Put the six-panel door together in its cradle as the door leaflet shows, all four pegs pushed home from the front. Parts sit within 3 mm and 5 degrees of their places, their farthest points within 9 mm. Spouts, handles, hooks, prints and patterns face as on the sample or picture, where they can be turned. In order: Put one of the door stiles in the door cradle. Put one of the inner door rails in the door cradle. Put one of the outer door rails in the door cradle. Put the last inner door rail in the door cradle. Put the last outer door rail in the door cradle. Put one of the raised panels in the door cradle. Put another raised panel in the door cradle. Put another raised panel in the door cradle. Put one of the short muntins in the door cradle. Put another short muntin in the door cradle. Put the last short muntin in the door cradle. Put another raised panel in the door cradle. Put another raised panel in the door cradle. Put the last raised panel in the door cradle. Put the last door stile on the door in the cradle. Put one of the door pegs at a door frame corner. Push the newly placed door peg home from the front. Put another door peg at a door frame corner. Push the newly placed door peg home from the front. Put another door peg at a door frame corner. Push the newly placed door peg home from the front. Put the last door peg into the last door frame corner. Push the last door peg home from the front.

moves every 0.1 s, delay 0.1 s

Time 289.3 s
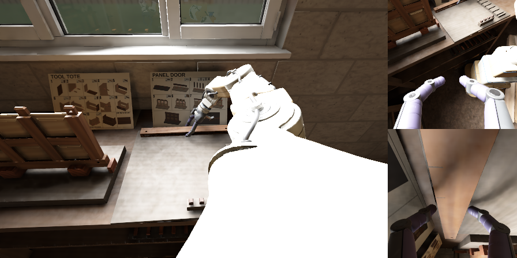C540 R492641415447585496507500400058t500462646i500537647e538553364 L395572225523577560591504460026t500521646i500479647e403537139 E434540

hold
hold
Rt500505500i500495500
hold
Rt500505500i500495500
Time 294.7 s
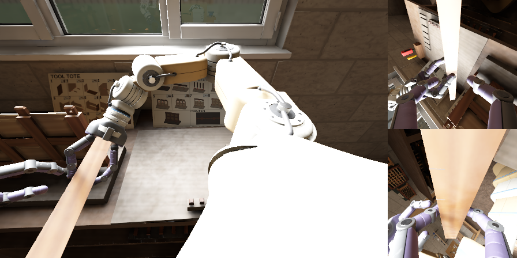C540 R434586308458559431579561505035t500474645i500526646e520537366 L424575298549568554429567479053t500535646i500466647e411524204 E434540

hold
hold
R500498498
hold
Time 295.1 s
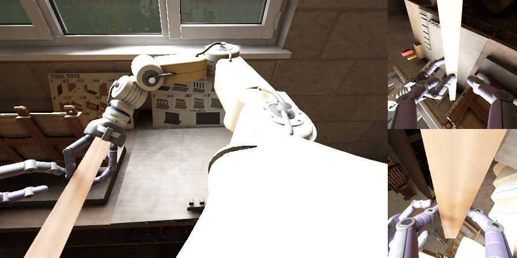C540 R434585307458559431579562505035t500474645i500526646e520537365 L424575298549568554429567479053t500535646i500466647e411524204 E434540

L501499497
R501498499 L501499496
hold
hold
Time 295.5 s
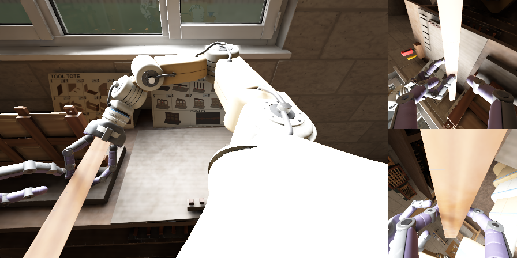C540 R434585307458559431579562505035t500474645i500526646e520537365 L424575297549568554429567479053t500535646i500466647e411525204 E434540

hold
L504502501500501502500t500495500i500505500
L508506505501501503500
L513512511501501503500i500505500
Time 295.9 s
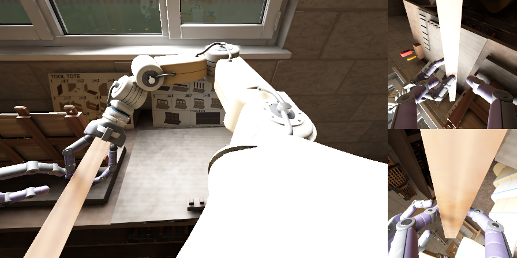C540 R434585307458559431579562505035t500474645i500526646e520537365 L425576298548569554427566480049t500533646i500468647e411525204 E434540

L516516514501501503500t500496500i500505500
L514515512501501503500t500496500i500505500
L509510506t500496500i500505500
R501498498500499500500 L504504501t500496500i500505500
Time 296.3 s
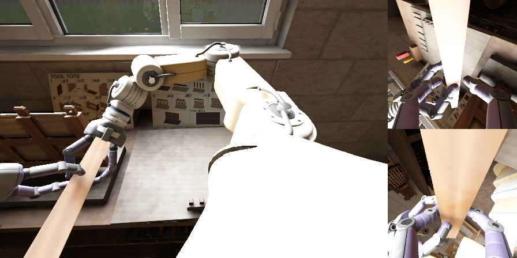C540 R434585307458559431579562505035t500474645i500526646e520537365 L430583304546571554424563482038t500528646i500474647e414528209 E434540

L502500499500500500500t500496500i500505500
Lt500496500i500505500
Lt500496500i500505500
Lt500496500i500505500
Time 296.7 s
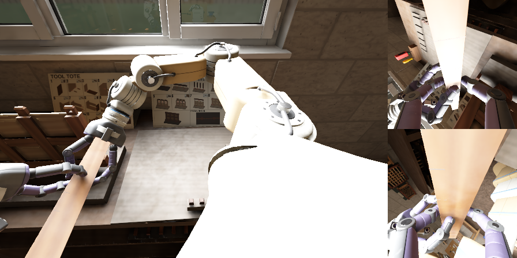C540 R434585307458559431579562505035t500474645i500526646e519537365 L431584305546571554424563482027t500523646i500479647e415529210 E434540

Lt500496500i500500499
Lt500499500i500503499
Lt500488496i500521492
Lt500477489i500538480
Lt500469482i500546469
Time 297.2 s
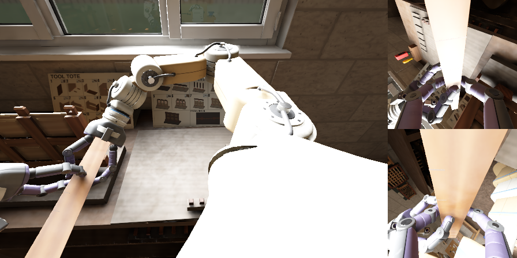C540 R434585307458559431579562505035t500474645i500526646e519537365 L431583305546571554424563482022t500519646i500481646e415529210 E434540

Li500545471
Lt500469483i500545471
Rt500525490i500463483
Rt500509498i500486497
Rt500499500i500501500
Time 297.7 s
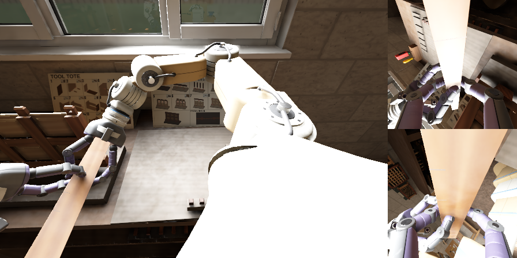C540 R434585307458559431578562505035t500474645i500526646e520537365 L431584305546570554425563482020t500518645i500482646e415529210 E434540

Rt500497500i500503500
Rt500495500i500504500
Rt500490500i500507499
Rt500492500i500508499
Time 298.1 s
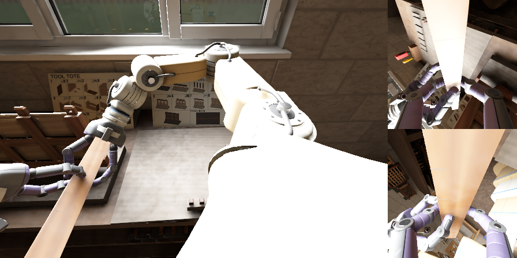C540 R434585307458559431578562505044t500470645i500531647e520537365 L431584305546571554425563482019t500518645i500482646e415529210 E434540

R500499498i500505500
Ri500502500
Rt500500501
R502498499i500499500
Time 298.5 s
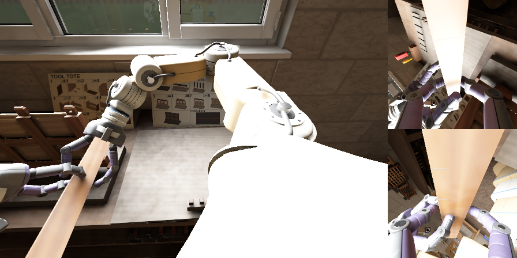C540 R434585307458559431579562505058t500463645i500537646e519537365 L431584305546571554424563482019t500518645i500482646e415529210 E434540

R504495502
R506491506
R509486513
R511483517
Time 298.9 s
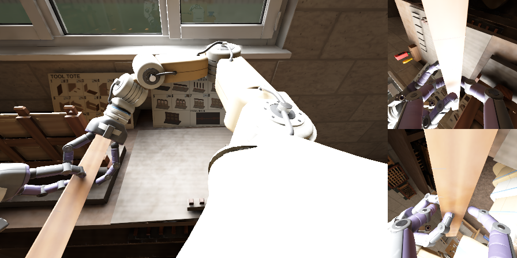C540 R435584309458559431579562505057t500463646i500537646e521537365 L431584305546571554424563482019t500518645i500482646e415529210 E434540

R510485514
R507490508
R504494504
hold
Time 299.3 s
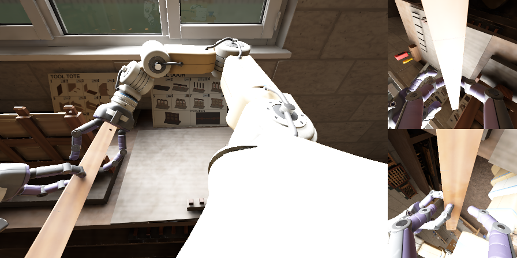C540 R439578315458559431578562505057t500463646i500537646e526535366 L431584305546571554424563482019t500518645i500482646e415529210 E434540

hold
hold
hold
hold
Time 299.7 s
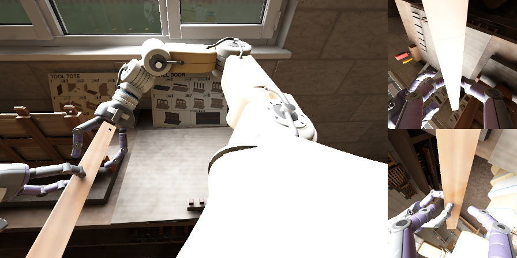C540 R439578316458559431579562505057t500463646i500537646e526535366 L431584305546571554424563482019t500518645i500482646e415529210 E434540

R501499498
hold
hold
hold
B501501497
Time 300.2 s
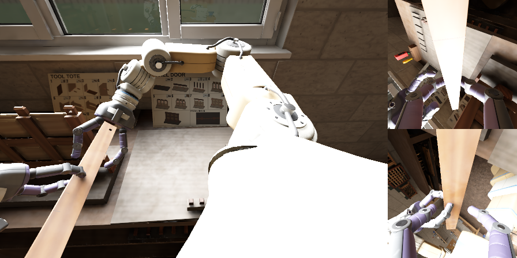C540 R439578315458559431579562505057t500463646i500537646e526535366 L431584305546571554424563482019t500518645i500482646e415529210 E434540

B505506488
B512512476
B518518464
B523523453
